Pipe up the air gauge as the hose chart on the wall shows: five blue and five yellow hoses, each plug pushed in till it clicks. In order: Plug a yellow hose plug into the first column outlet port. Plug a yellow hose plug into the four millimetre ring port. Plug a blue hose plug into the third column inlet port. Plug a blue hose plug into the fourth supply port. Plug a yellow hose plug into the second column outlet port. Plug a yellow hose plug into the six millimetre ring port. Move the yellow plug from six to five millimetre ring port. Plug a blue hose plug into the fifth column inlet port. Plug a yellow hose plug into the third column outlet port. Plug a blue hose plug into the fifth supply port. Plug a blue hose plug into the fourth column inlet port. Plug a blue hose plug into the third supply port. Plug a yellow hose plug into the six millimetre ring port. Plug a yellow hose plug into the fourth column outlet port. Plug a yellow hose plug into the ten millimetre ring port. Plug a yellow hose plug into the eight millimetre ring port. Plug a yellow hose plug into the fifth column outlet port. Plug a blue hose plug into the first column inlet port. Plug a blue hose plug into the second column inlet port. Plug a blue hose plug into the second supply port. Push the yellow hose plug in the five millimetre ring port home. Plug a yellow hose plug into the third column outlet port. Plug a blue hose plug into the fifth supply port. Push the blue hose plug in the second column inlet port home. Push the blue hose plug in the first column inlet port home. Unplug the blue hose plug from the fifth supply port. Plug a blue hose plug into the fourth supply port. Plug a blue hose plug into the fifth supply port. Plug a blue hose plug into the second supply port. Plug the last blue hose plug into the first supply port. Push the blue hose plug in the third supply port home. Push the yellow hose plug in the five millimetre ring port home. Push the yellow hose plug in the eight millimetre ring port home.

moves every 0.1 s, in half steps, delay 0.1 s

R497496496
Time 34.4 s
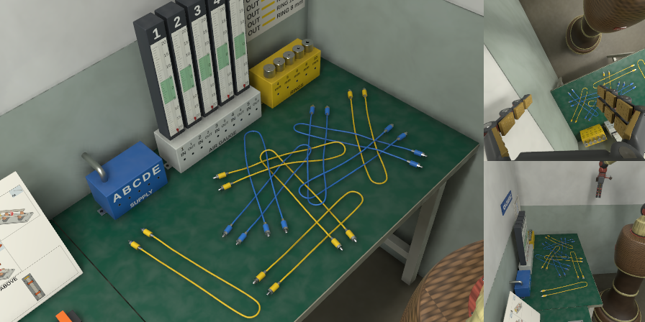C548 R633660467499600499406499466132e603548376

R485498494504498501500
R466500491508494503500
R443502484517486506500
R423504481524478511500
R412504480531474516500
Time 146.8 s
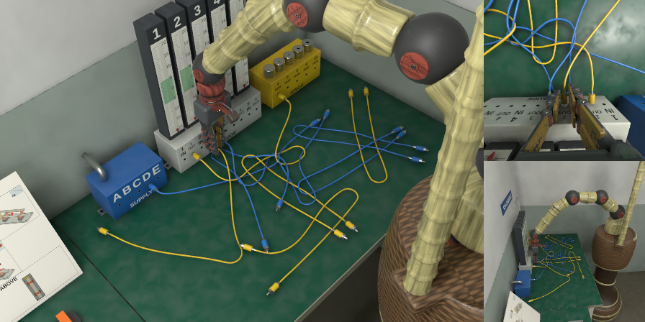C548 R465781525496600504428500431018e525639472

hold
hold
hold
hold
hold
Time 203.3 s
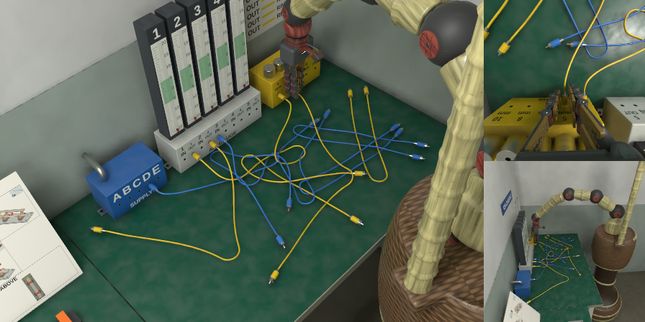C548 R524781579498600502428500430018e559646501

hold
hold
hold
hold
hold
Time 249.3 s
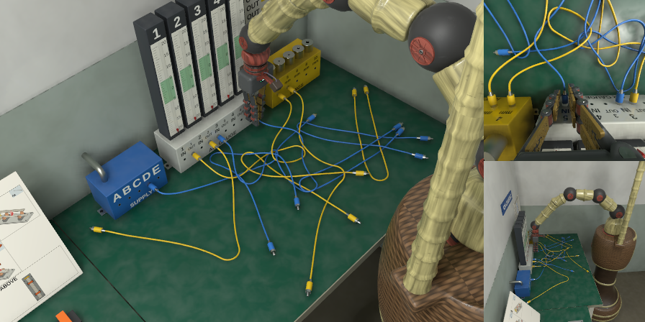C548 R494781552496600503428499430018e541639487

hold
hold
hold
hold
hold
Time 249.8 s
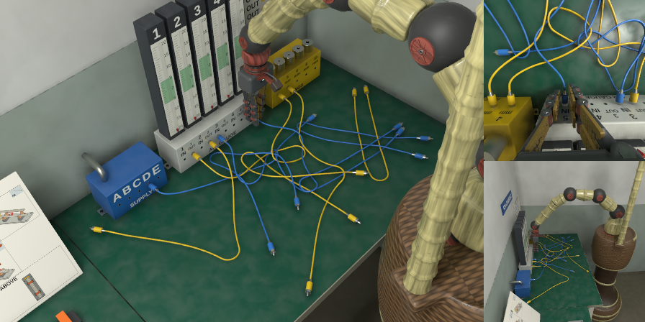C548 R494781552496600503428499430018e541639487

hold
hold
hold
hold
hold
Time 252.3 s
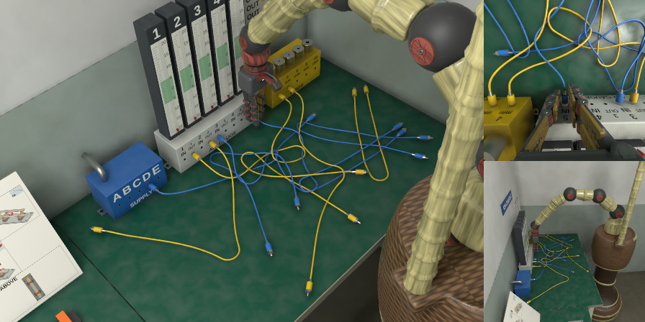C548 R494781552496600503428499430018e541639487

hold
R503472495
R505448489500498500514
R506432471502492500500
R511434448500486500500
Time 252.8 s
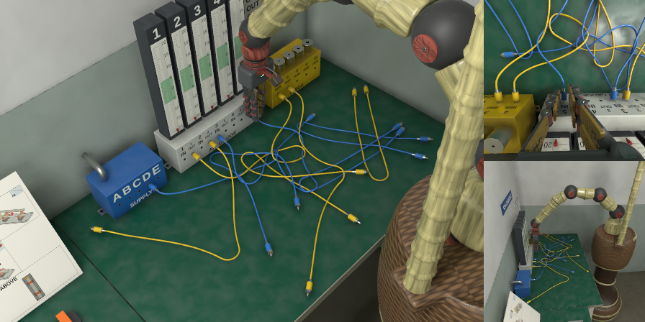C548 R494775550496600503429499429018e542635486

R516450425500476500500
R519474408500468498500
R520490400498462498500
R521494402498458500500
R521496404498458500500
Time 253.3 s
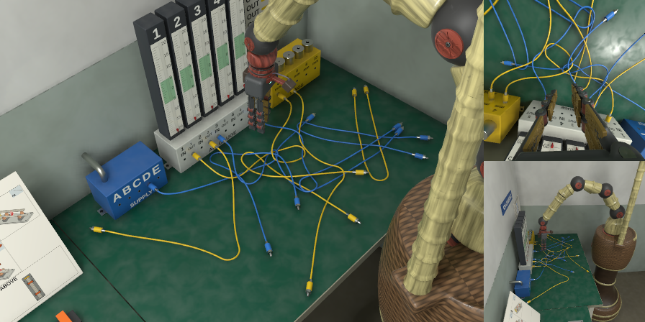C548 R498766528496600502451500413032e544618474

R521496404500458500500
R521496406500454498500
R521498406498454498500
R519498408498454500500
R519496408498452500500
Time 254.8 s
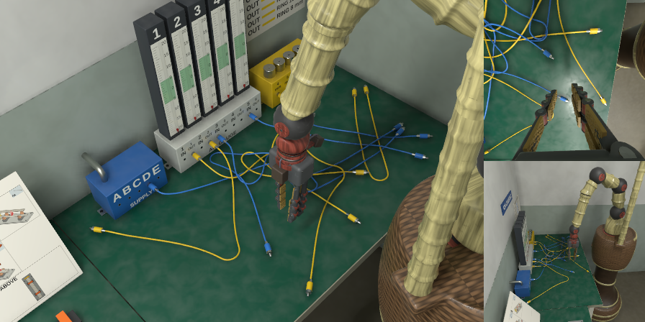C548 R511766453497600497573500431032e546599438

R521496404498458500500
R521498402498458500500
R520500400498460500500
R521504402498464500500
R520516410498470498500
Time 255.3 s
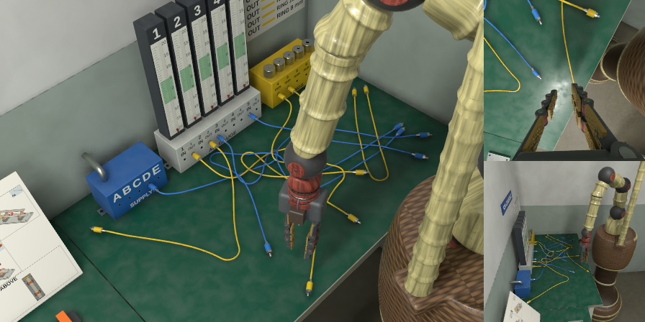C548 R516767427498600496593500464032e546597422

R514528427498478500500e478528461
R508538456498488500500e475534477
R503538481
R501522496
R502502500
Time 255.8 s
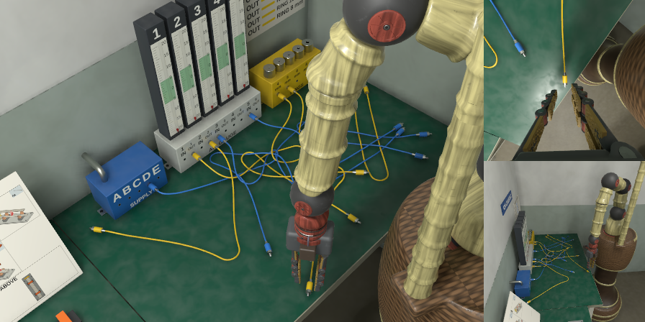C548 R519776413500600496598499478032e541604413

hold
hold
hold
hold
R500498500
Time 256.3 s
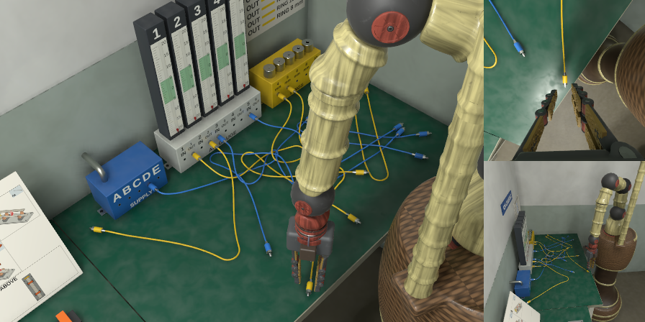C548 R519776413499600495597499478032e542605413

hold
hold
R502498498
hold
hold
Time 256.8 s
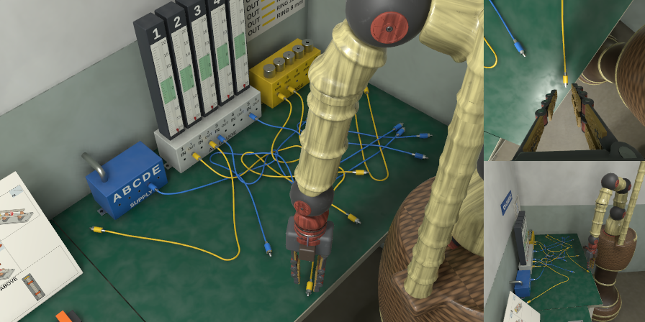C548 R518776413499600495597499478032e542605413

hold
hold
hold
hold
hold
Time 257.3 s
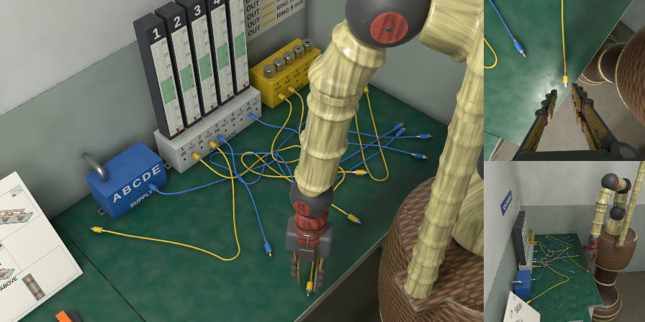C548 R518776413499600495597499478032e542605413

hold
hold
hold
hold
hold
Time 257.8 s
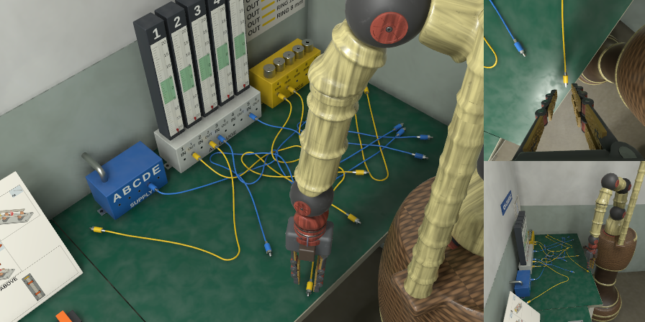C548 R518776413499600495597499478032e542605413

hold
hold
hold
hold
R508514513500500500494
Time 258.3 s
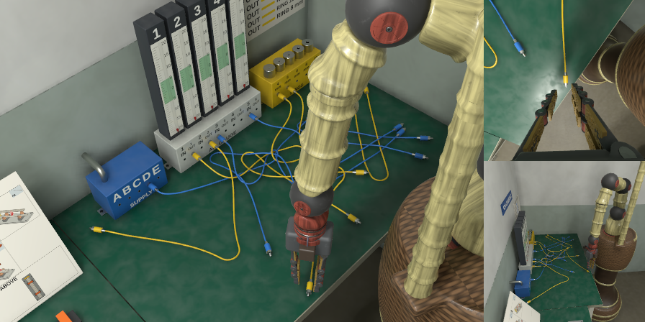C548 R518776413499600495597499478032e542605413

R514534526
R516548530500502502500
R514552526
R512546514500502502500
R507532505
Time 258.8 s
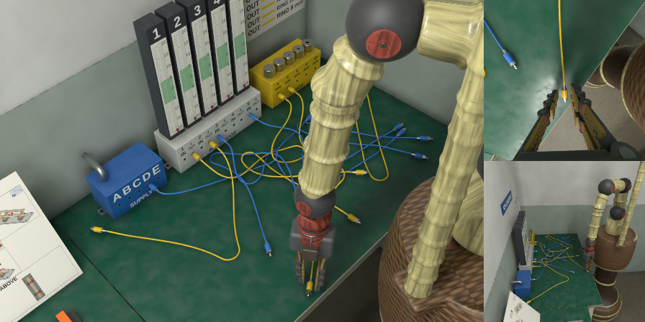C548 R521787420499600494597500477026e543615418

R504514499
hold
hold
R502500498500500500474
hold
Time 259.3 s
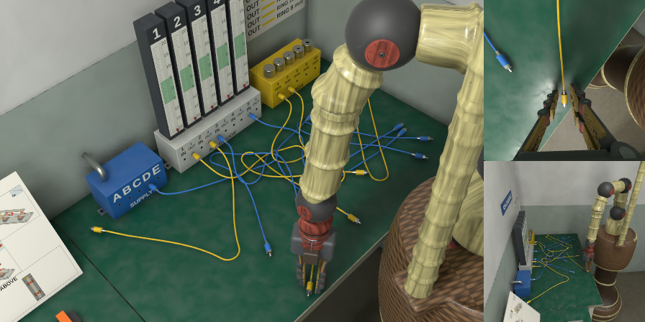C548 R521790420499600495597500476026e543619418

hold
hold
hold
R502500500
hold
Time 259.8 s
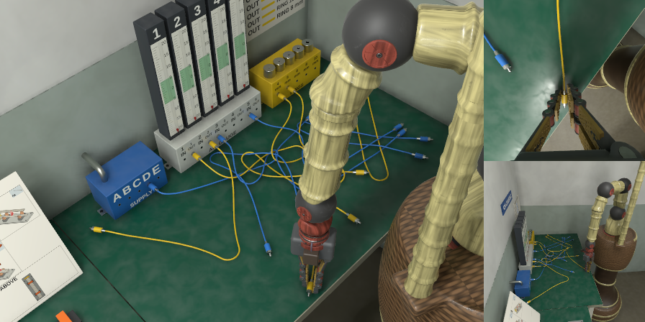C548 R521791420499600495597499476013e542619418

hold
hold
hold
hold
hold
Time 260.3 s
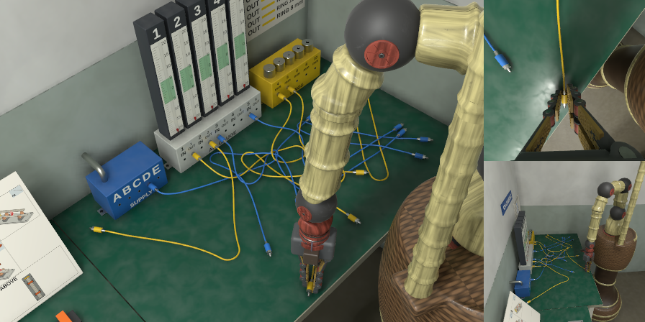C548 R521791420499600494597500476012e543620419

hold
R499474504
R497448510
R493424521500508500500
R493416533500520500500
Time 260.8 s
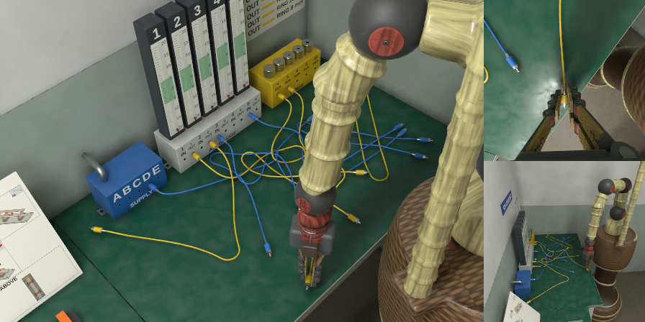C548 R520784422498600495597500476012e544615419

R483422553500530500500
R478438570500538498500
R473460581500542498500
R472480587502544498500
R470492589502548498500
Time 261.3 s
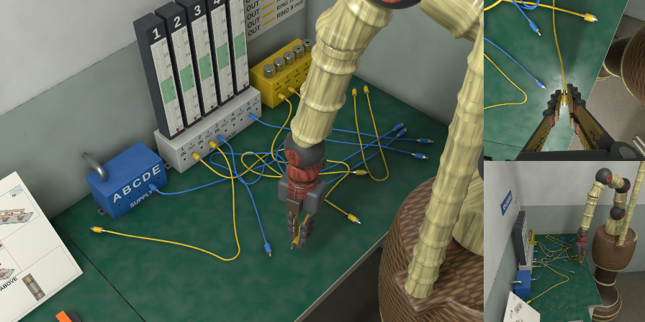C548 R514768439497600494584500446012e547600428

R472496587502550500500
R474498585502550500500
R474496585502550500500
R473496583502552500500
R473496583502552502500
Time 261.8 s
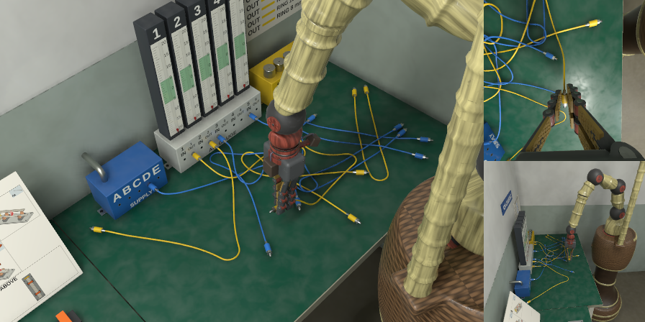C548 R506767463496600496551499414012e544602441

R473496581502552502500
R473496581502550500500
R473496581502550500500
R471496583502552500500
R471496583502552500500
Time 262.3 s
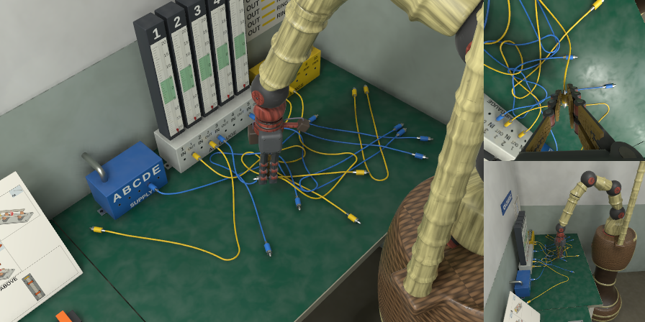C548 R498768485495600499505499400012e542606452

R473496583502550502500
R473496583502548502500
R472496585500548502500
R472498585500548500500
R470500587502546500500
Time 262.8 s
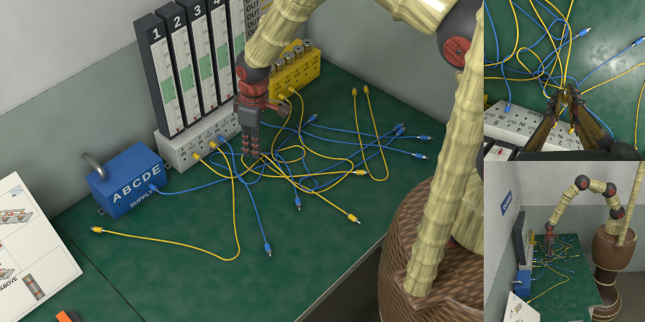C548 R490768508496600501459499409012e540614462

R468510585502542500500
R467524581502538502500
R471540567502532502500
R476548548502522502500
R482544529502512502500
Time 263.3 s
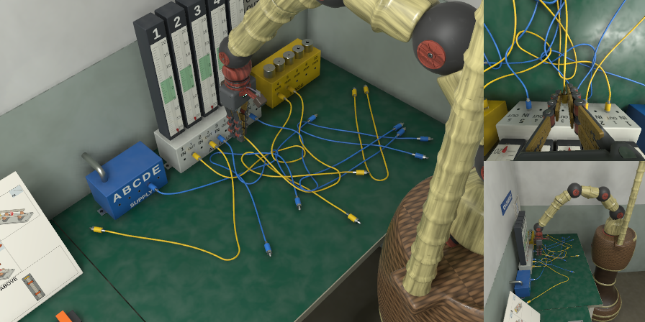C548 R481775530498600502430500428012e535628474

R490532514
R496514503
R502502498
hold
hold
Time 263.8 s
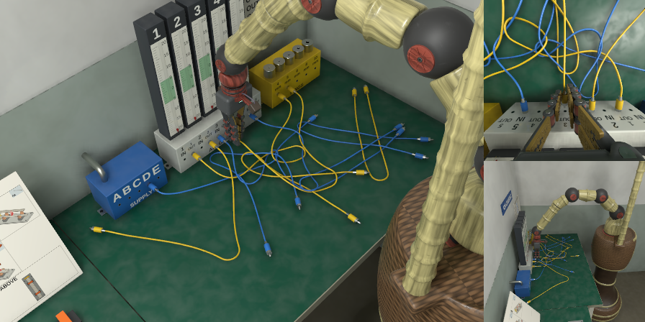C548 R479782533497600503428500431012e532637477

hold
hold
hold
R504494499
hold
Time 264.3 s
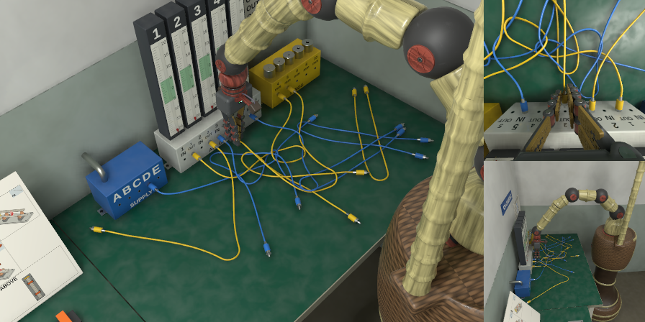C548 R479782533497600503428500431012e532637477

hold
hold
hold
R502496498
hold
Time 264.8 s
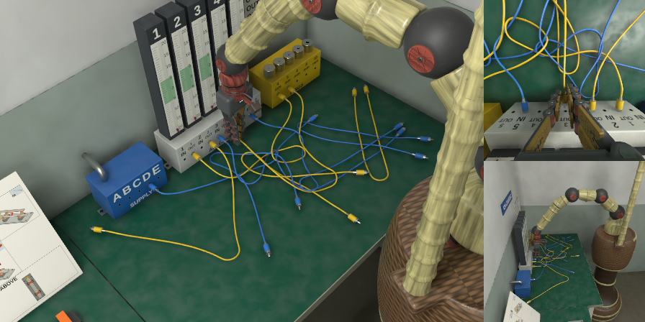C548 R479782533497600503428500431012e532637477

hold
hold
hold
hold
hold
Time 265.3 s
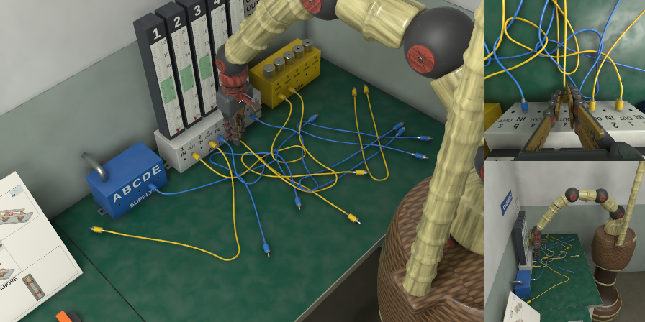C548 R479782533497600503428500431012e532636477

R498496502
R493494505
R489494508
R491494509
R491494511
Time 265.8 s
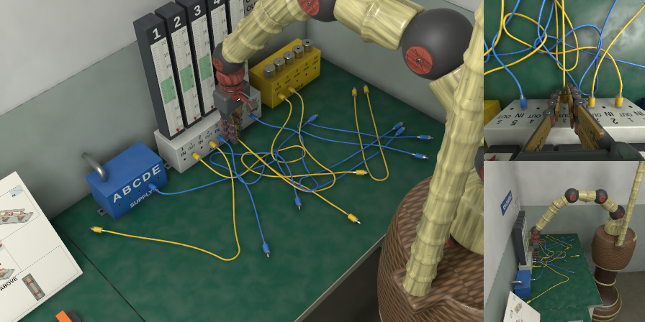C548 R477781534497600503428500431012e532638477

R488492514
R486492516
R482492519
R484492518
hold
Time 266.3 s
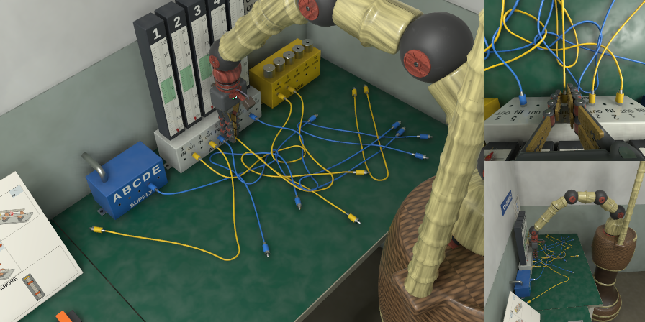C548 R476781536498600502428500431012e530641478

R498492502
R503496495
R505496495
R505494495
hold
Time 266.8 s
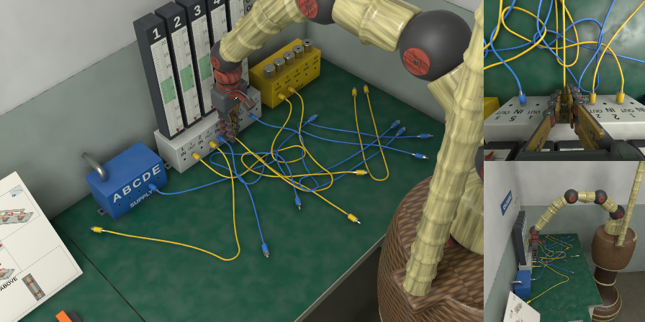C548 R476782536497600503428500431012e531640478

hold
hold
hold
hold
R505494495498500500510
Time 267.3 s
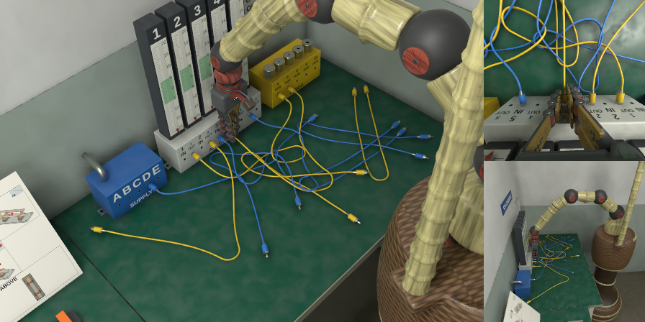C548 R476782536497600503428500431012e531639478

R505494495498500500506
hold
hold
hold
hold
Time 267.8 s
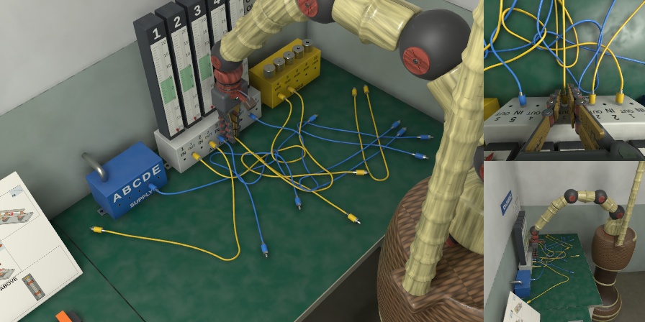C548 R476781535497600502428500431017e531639478

hold
hold
hold
hold
hold
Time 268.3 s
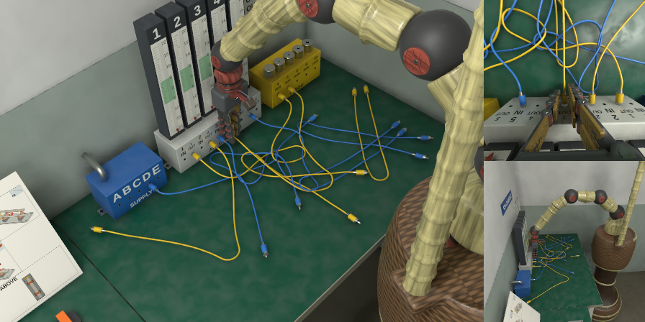C548 R476781536497600502428499431018e531639478

hold
hold
hold
R502496500
hold
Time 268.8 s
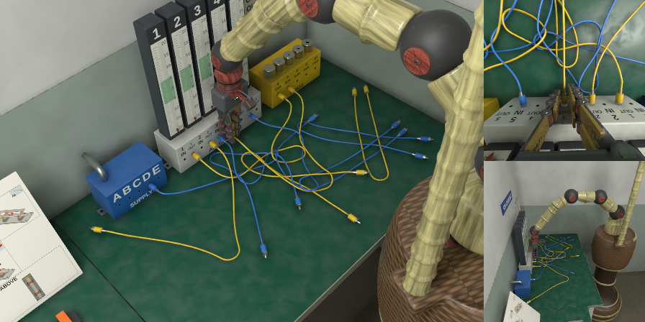C548 R476781536497600502428499431018e531639478

hold
hold
hold
hold
hold
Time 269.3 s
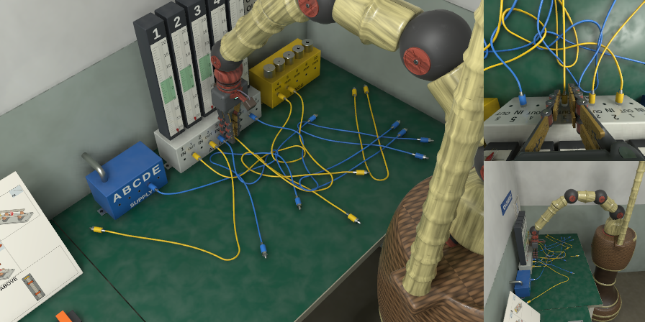C548 R476781536497600502428499431018e531639478

hold
hold
hold
hold
hold
